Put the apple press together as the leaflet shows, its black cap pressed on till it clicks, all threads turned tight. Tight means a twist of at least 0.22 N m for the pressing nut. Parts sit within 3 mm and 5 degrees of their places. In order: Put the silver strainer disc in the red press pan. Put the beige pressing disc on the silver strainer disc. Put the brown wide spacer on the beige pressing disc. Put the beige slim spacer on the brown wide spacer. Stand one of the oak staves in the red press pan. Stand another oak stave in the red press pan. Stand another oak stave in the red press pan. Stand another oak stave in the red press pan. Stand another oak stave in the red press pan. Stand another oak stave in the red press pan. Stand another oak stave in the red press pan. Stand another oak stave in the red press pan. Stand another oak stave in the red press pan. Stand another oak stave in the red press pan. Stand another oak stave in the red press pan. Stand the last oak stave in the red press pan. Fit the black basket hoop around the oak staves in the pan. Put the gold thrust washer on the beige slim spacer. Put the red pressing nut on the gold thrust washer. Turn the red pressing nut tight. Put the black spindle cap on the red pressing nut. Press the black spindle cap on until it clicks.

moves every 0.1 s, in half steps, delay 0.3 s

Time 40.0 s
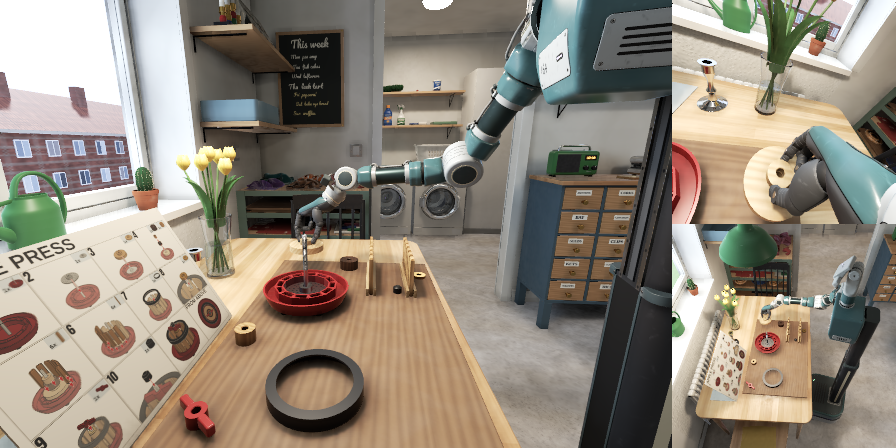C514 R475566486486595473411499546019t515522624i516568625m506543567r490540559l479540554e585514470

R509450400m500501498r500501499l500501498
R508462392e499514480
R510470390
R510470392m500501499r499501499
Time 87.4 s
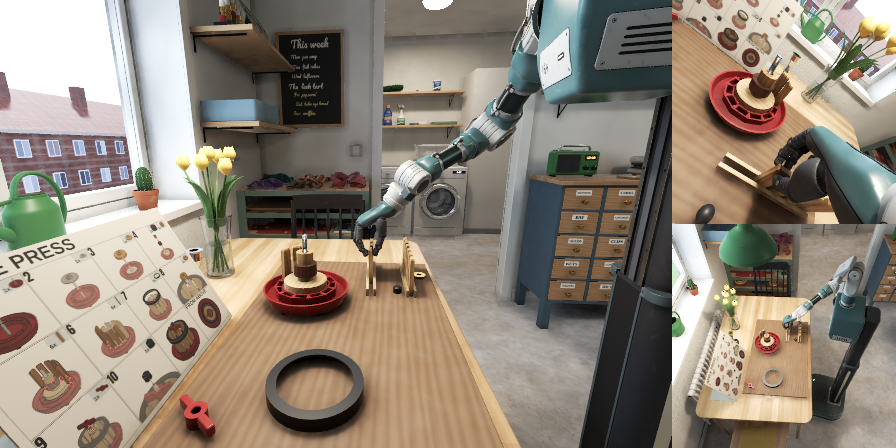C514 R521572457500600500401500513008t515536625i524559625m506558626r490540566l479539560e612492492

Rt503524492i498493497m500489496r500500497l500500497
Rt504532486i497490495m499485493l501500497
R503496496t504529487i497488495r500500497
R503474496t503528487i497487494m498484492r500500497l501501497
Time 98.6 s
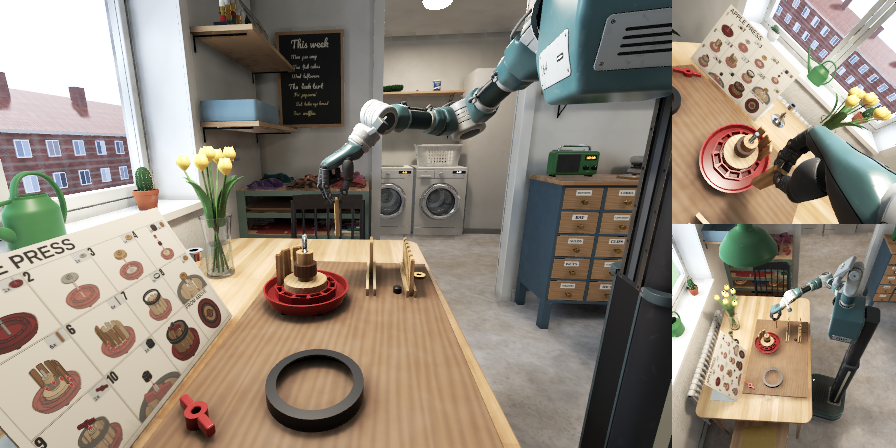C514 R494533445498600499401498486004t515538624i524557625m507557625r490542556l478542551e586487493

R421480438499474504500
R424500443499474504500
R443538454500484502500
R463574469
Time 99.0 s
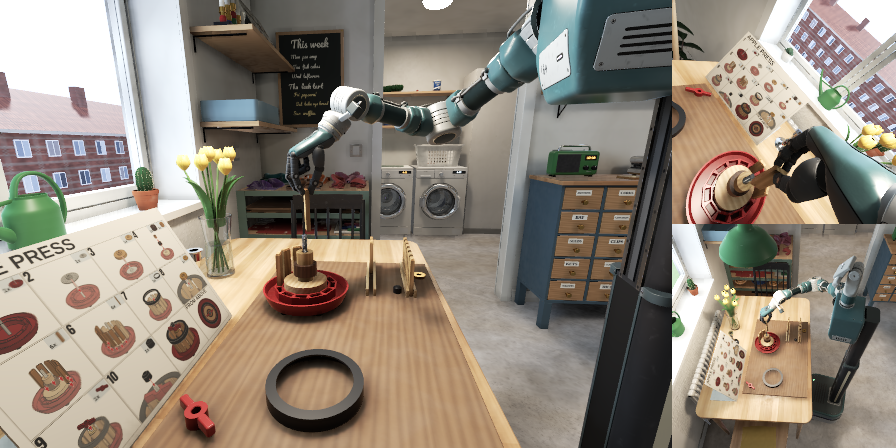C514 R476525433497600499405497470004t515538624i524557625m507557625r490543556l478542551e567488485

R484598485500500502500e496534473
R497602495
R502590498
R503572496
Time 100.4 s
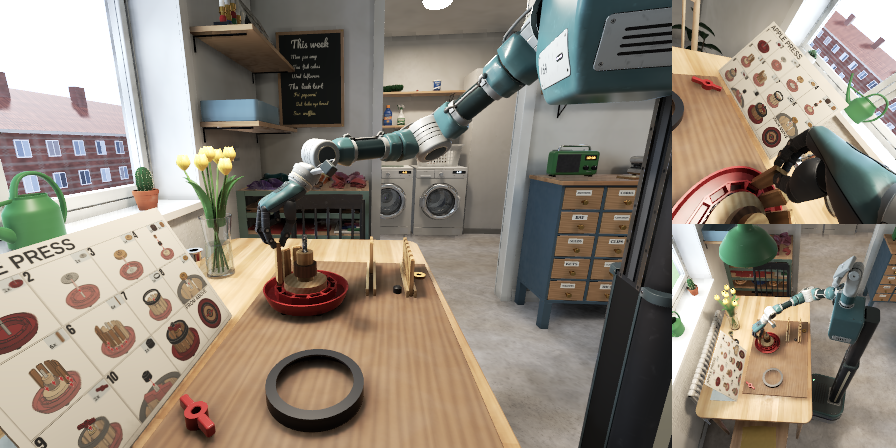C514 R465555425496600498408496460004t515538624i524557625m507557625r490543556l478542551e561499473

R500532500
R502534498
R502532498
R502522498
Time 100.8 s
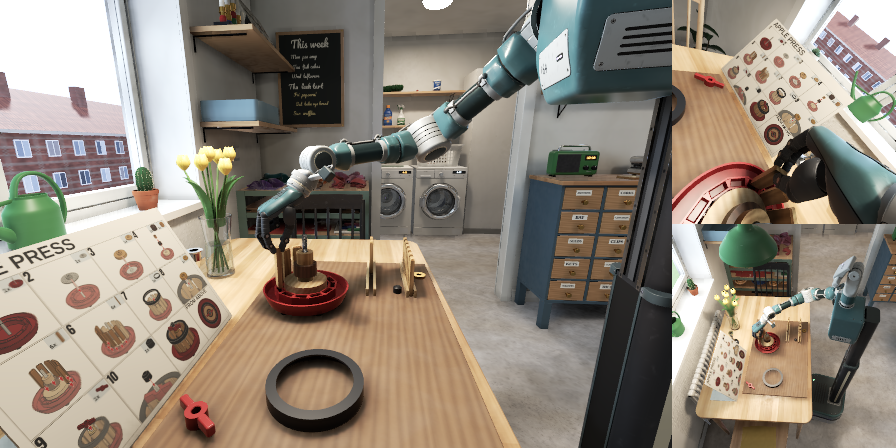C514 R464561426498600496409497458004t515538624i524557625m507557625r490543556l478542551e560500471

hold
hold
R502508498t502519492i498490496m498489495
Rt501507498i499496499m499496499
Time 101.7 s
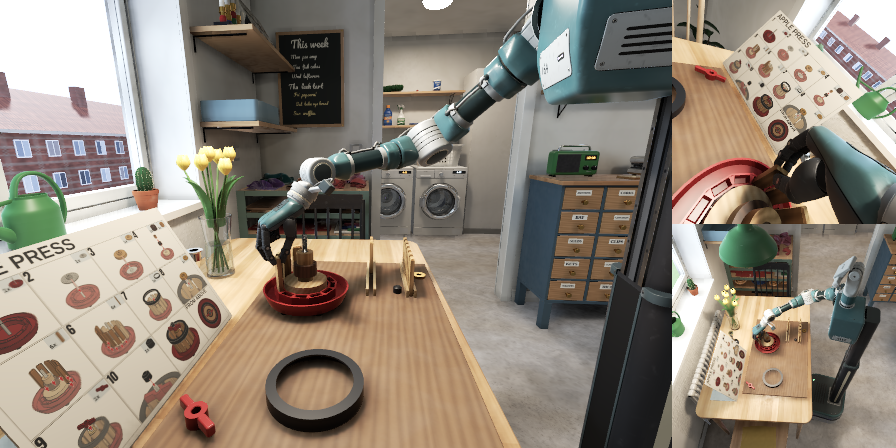C514 R464566426498600497409497458006t515536624i524558625m506558626r490543556l478542551e560501470

Rr500499502
Ri500502500r500498506l501498505
Rr500499504l500499503
R500494498t500498500i500501500r500497504l501498506
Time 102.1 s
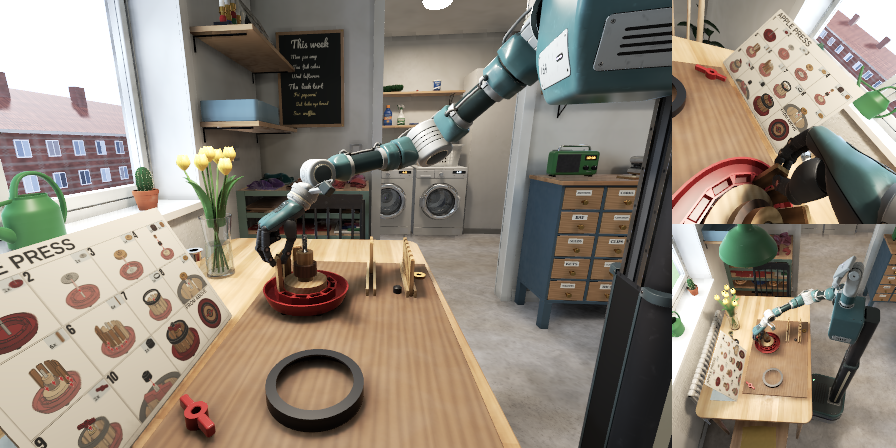C514 R464566426498600497409497458011t515534624i524561625m507561626r490543556l478542551e561501470

R502468498i500501500r500499505
R502436498m499501500l501499504
R508412503
R520406512e510462540
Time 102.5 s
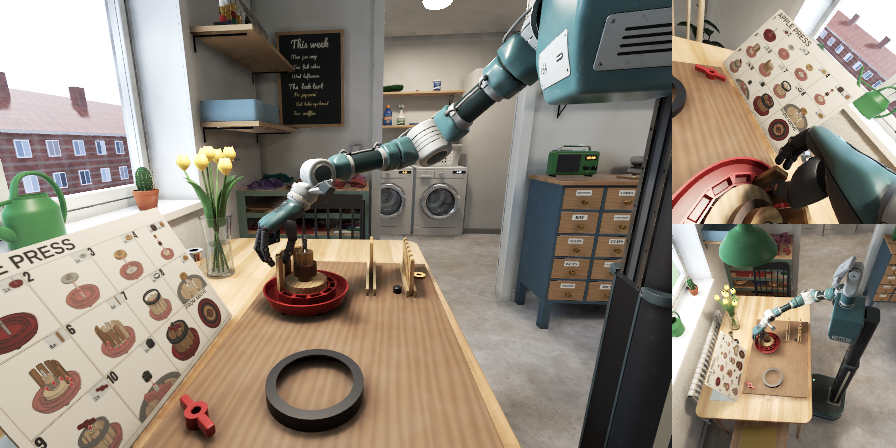C514 R464565426498600497409497458019t515530624i524564625m507564626r490540562l478539556e561501471

R543430532500510498500r500500501e536468551
R566466552500520498500
R579502562500522498500
R581522564500522498500
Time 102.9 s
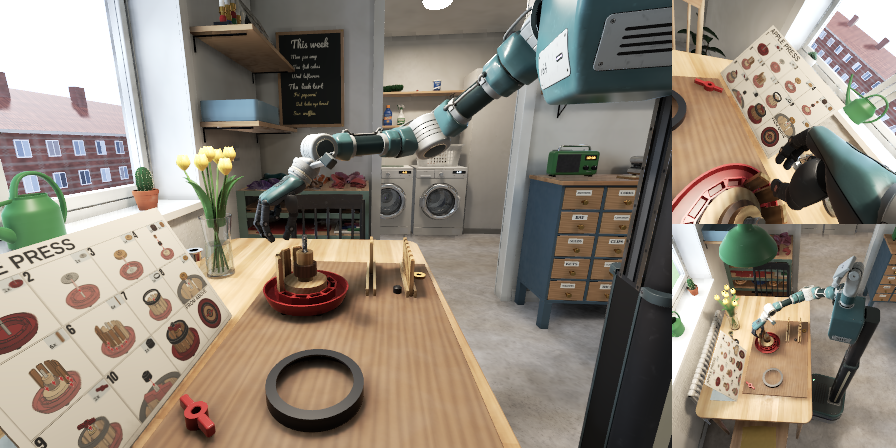C514 R467547429497600497409496459020t515529624i524564625m506565626r490540565l479539559e564494479

R581532564500522498500
R579532564502520498500
R581532562502520498500
R581532562500520498500
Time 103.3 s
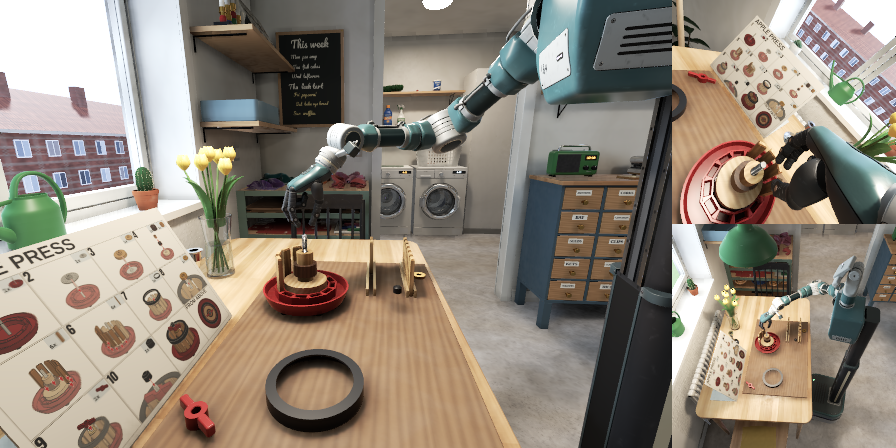C514 R481547441498600497404497473020t515529624i524564625m506565626r490540566l479539559e578493487

R581532564500522498500
R579532564502522498500
R579534564502520498500
R577532561500520498500
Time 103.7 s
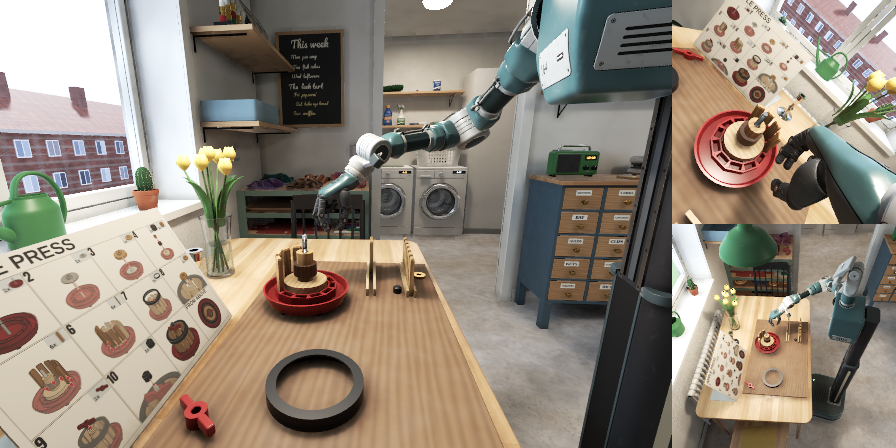C514 R501555457499600498401498490020t515529624i524564625m506565626r490540566l479539559e601489494

R572528557500520498500e551460512
R559522546502516498500
R534514526
R513504508500504498500
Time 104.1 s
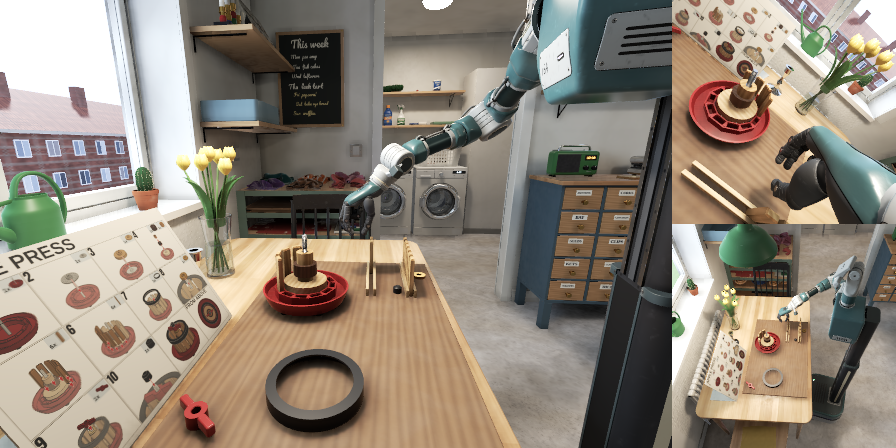C514 R515561469499600499400499504020t515529624i524564625m506565626r490540566l479539559e612484496

hold
R501500496500500500500
hold
hold
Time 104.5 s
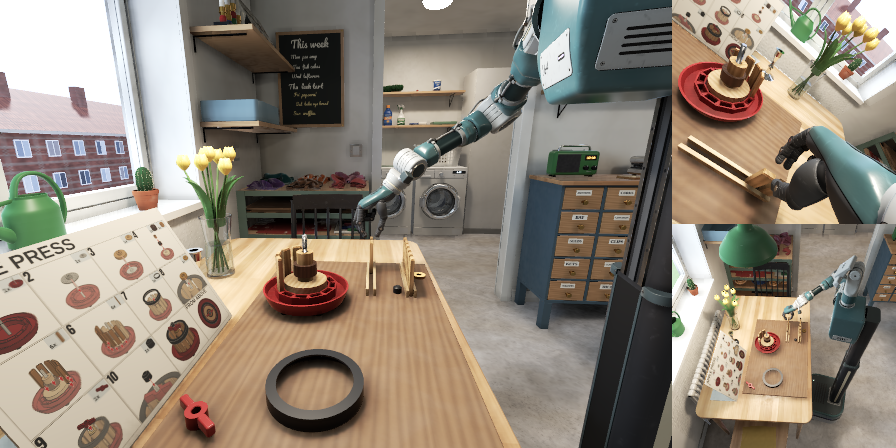C514 R523564476500600500401500512020t515529624i524564625m506565626r490540566l479539559e617479498

hold
R502512490
R501524482500502500500
R501534484
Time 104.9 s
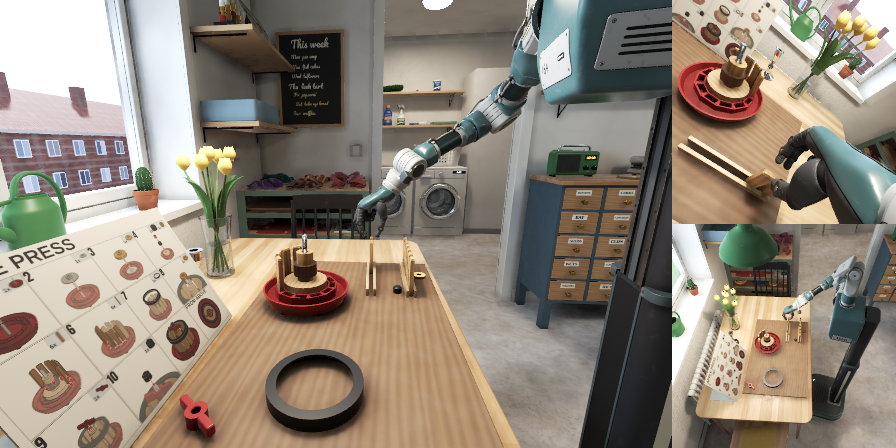C514 R523565476500600500401500511020t515529624i524564625m506565626r490540566l479539559e618479498

R501532494
R502520498
hold
hold
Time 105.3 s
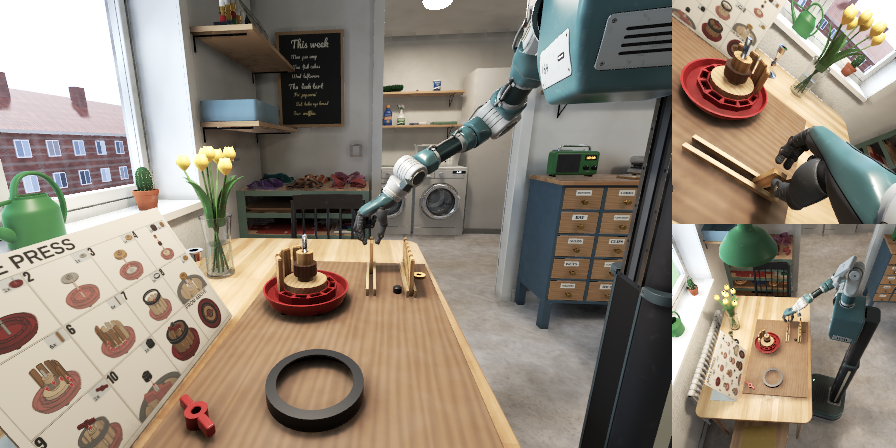C514 R523570474500600500401500512020t515529624i524564625m506565626r490540566l479539559e617483496

Rt500502500i500497500m500497500
Rt500505500i500495500m500494500
Ri500495500
Rt500504500i500495500m500494500
Rt500504500i500495500m500494500
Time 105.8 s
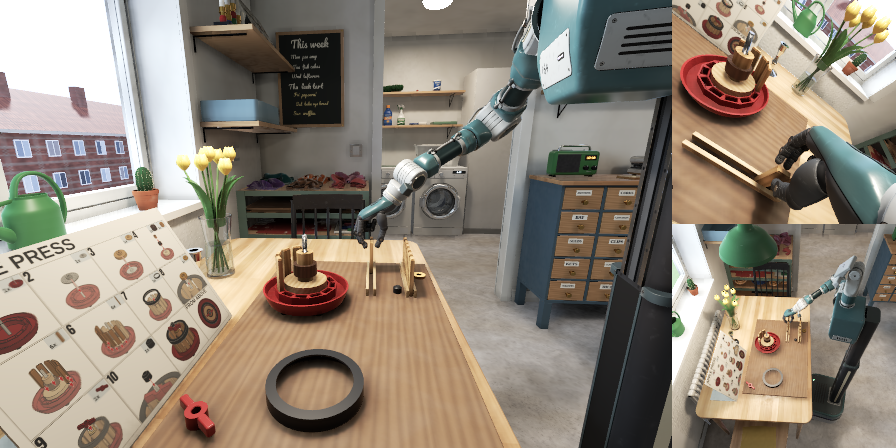C514 R523572474500600500401500512018t515530624i524563625m506563626r490540566l479539559e617485495

Rt500504500i500495500m500494500
Rt500499500i500494500m500499499
Rt501510497i499496498m500495497r500500499
Rt502521492i498492496m500491495r500500497l500500498
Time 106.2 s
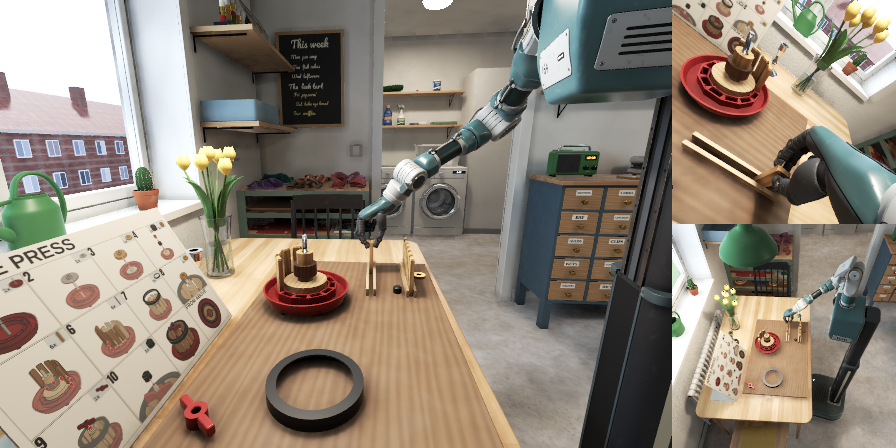C514 R523572474500600500401500512008t515534625i524557626m506557626r490540566l479539559e617485495

Rt504530487i497489494m499487493l501500497
R501496496r500500497
R501472496t503527488i497487495m499486493r500500497l501501497
R500444498r500500497
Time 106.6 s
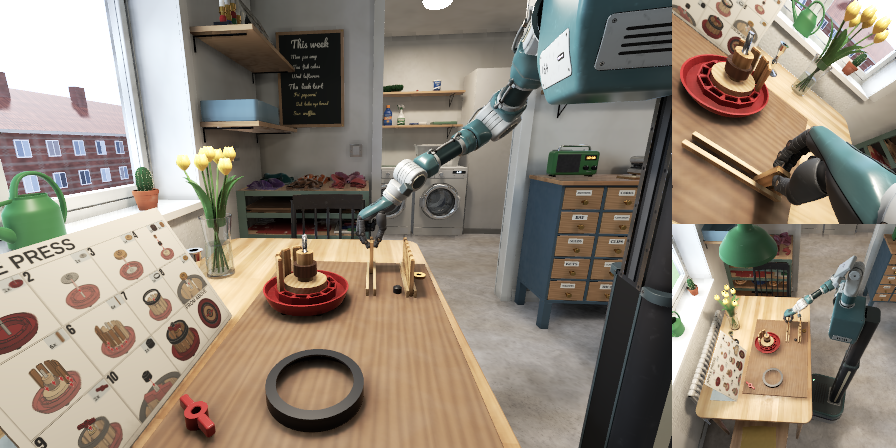C514 R523572474500600500401500512005t515535624i524556625m507555625r490540564l479539558e617485495

R502422498i497486494r500500497l500500498
R501412496r500500497l500500498
R488412484500492500500
R473420467500484500500
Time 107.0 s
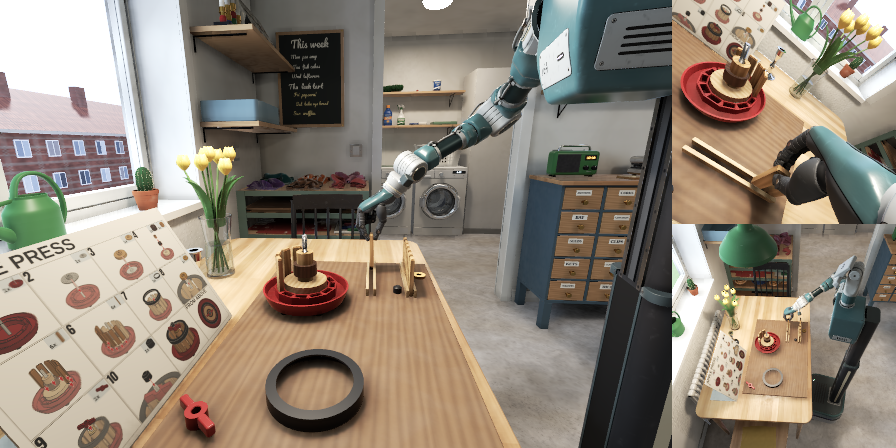C514 R523564474500600500401500512004t516536624i523556625m509555625r491540561l479540555e617482497

R456436450500474502500i498487495r499501498l500501498
R444454436500466502500
R437462431500462502500
R437464429500462502500i497488495r500502499l500501499
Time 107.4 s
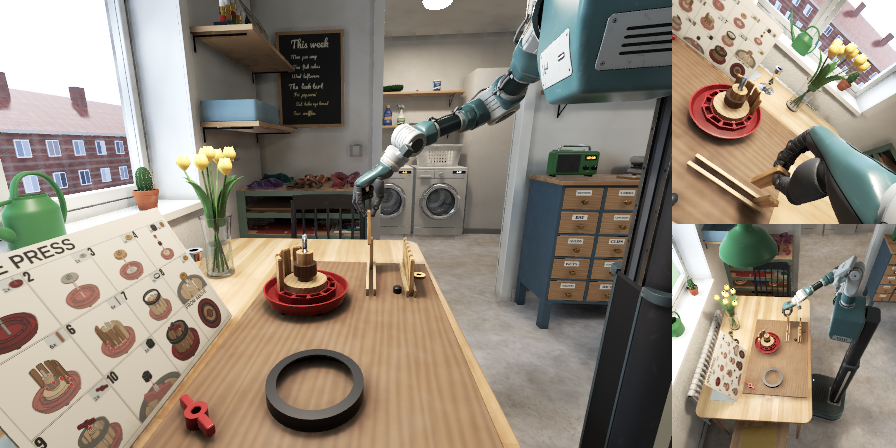C514 R518545468499600500400499501004t516536624i523555625m509555625r490540558l479540553e615474500

R437464429500462502500
R437464429500462502500
R437462429500462502500e415516484
R439462429500462502500t503527488m496485492r500501499
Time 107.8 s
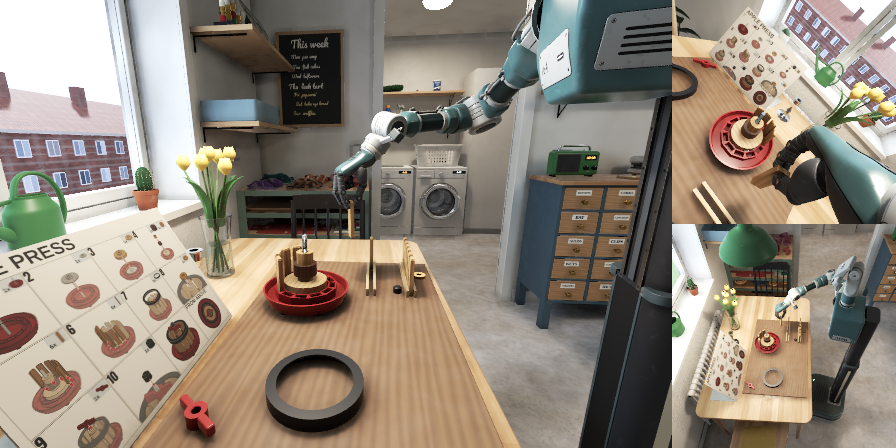C514 R506538455499600499403499477004t516536624i524555625m509555625r490541556l478541551e605480498

R439462429500464502500
R437464429500464502500
R439466431499462504500
R442472434499462504500
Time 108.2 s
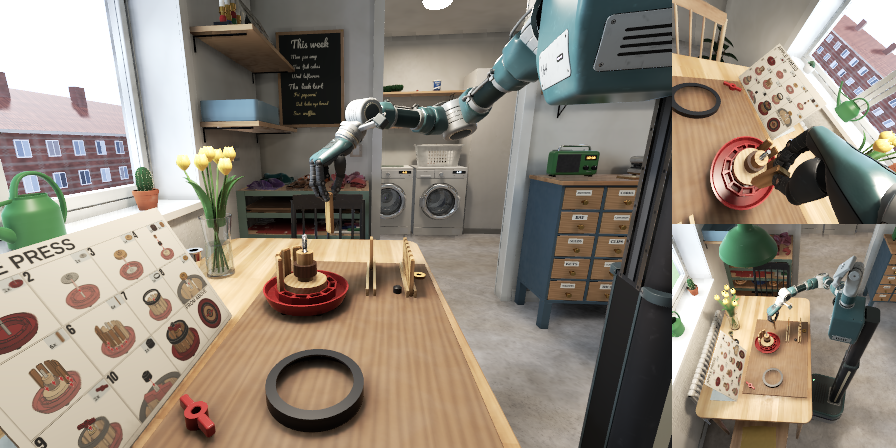C514 R492531440498600498413498450004t516536624i524555625m510555625r490543556l478541551e587485494

R449488441500462502500
R456508448500466502500
R466540460500480502500
R477568470
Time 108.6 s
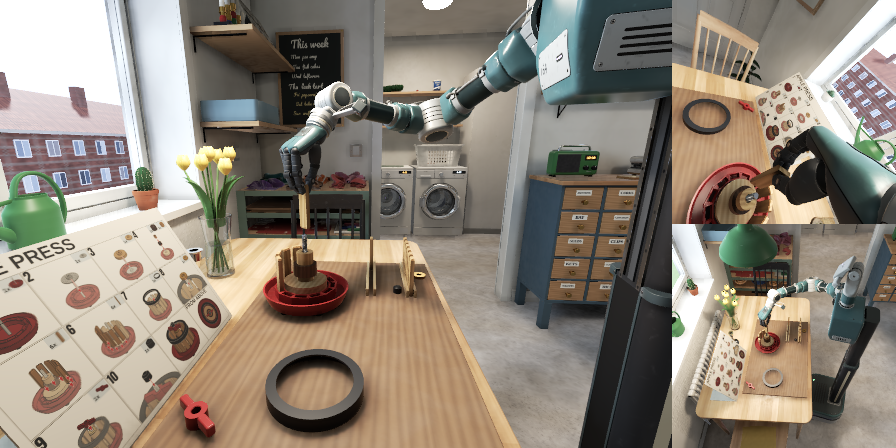C514 R478525426497600497430496428004t516536624i524555625m510555625r490543556l478541551e568486486

R489592482
R495602493500500502500t504527488m495484491
R500594498e506530479
R502574498
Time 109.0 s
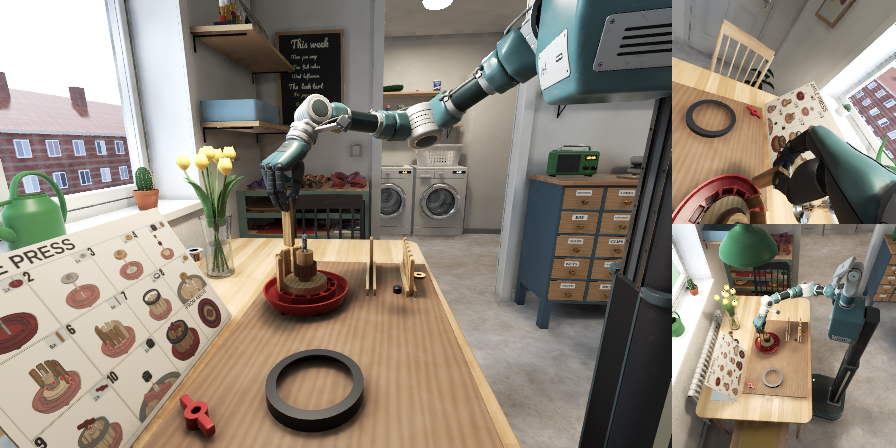C514 R471538418498600497440496420004t516536624i524555625m510555625r490543556l478541551e558492476

R501542496
R501516496
hold
hold
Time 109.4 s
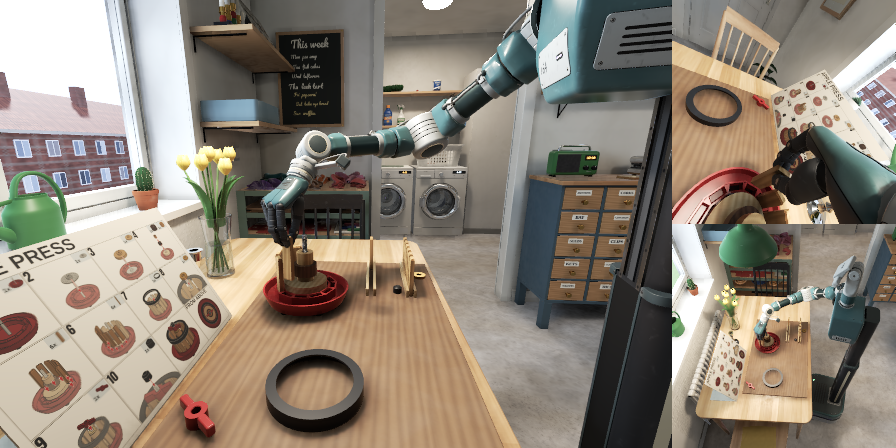C514 R471554419497600496440495420004t517536624i524555625m510555625r490543556l478541551e559497473

hold
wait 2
R500512500502498500500
R497524504504496501500
R497528504504496499500
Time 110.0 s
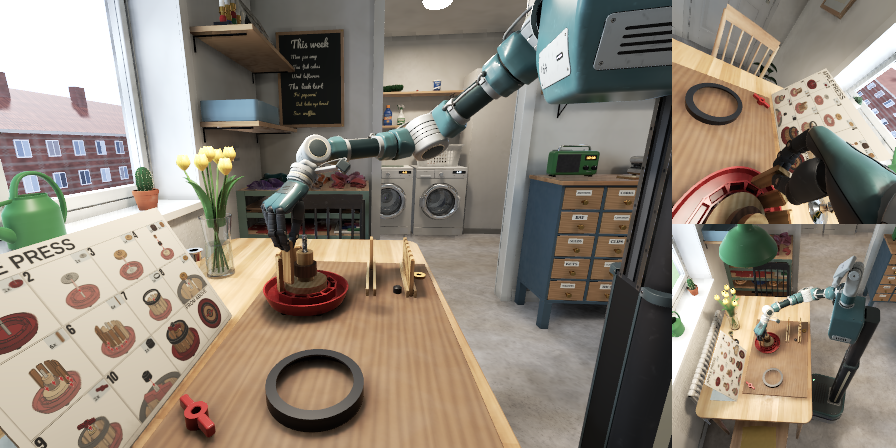C514 R471555418497600496440495420004t517536624i524555625m510555625r490543556l478541551e559498472

R498526502t504528488i497489495
R500524498502498500500
R502524498
R502526498
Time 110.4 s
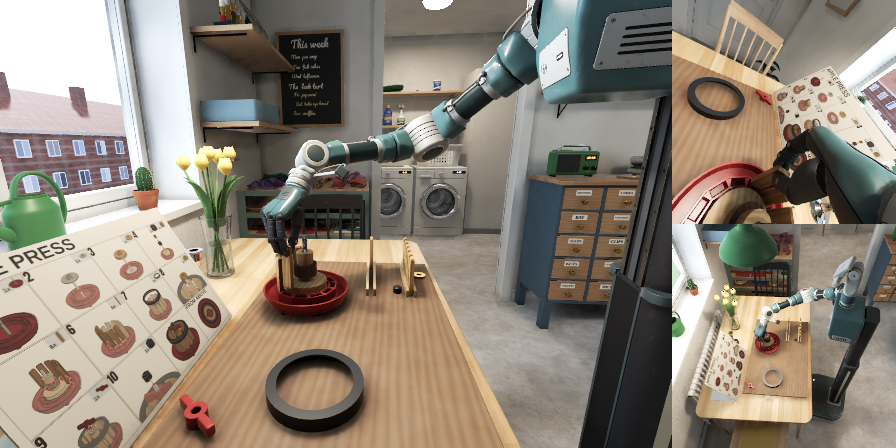C514 R470559420497600498442497418004t517536624i524555625m509555625r490543556l478541551e558499470

R501526496
R503518496
hold
R502500500
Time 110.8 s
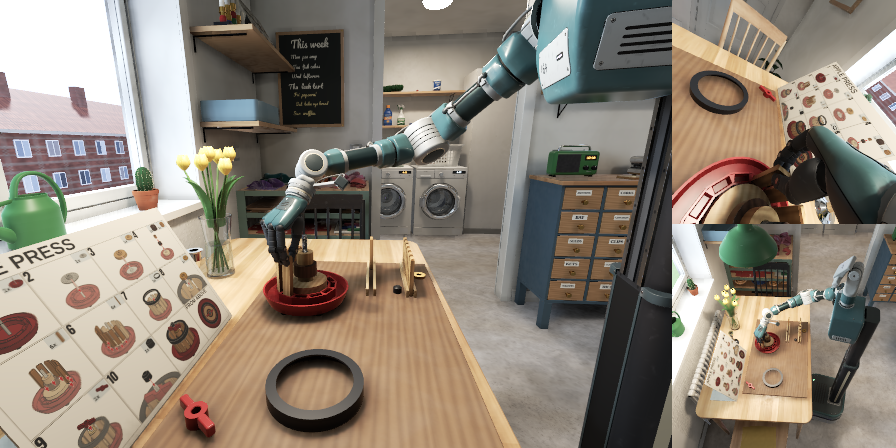C514 R470564420497600499443497418004t517536624i524556625m509555625r490543556l478541551e558500468

hold
Rt502521492i499491497m496487493
Rt501507498i500497499m498496498
Rt500499500i500501500m501500500
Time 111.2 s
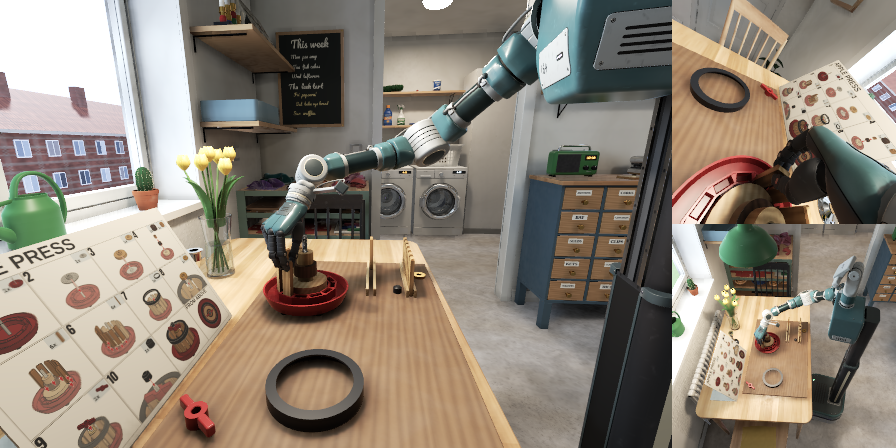C514 R470567420497600499443497418004t517536624i524556625m509555625r490543556l478541551e558501467

Rt500499500i499502500m501501500
R501500496t500499500i499502500m501502500
Rt500499500i500503500m500502500
Rt500495499i500505500m500507499r500499501l500499501
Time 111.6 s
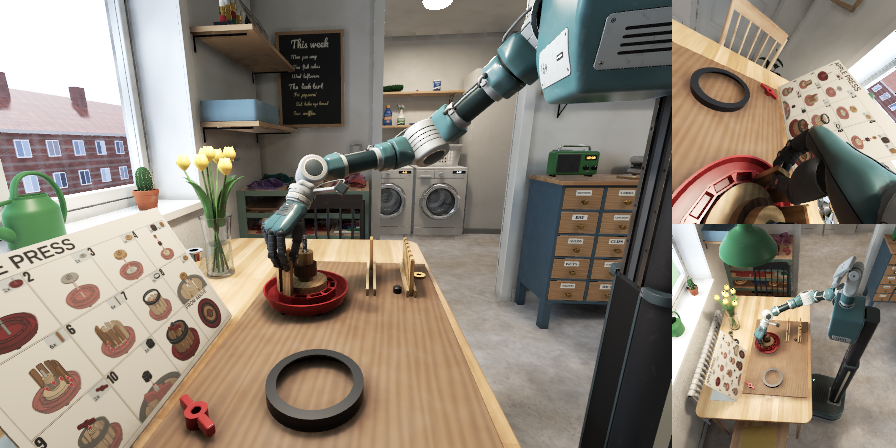C514 R470567420497600499443497418007t517534625i524557625m509556625r490543556l478541551e558501467

Rt499495500m499507500r500499502l501498503
Rt499497500m498505500r500499505l500498505
Rt498500500i500502500m498502500r500499504
R502494498t499500500i500502500m498501500r500499507l500500502
